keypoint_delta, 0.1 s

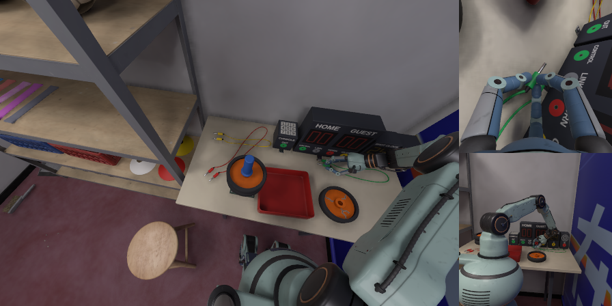R 504 702 352, -62 74 27, 2 -32 95, 11, tips 0 -15 145, 8 5 143, -12 9 145. Base. Camera 1506, 0 86 52, 100 0 0

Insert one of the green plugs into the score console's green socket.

R479481496498491525506495515t500501500i500500501m502497499
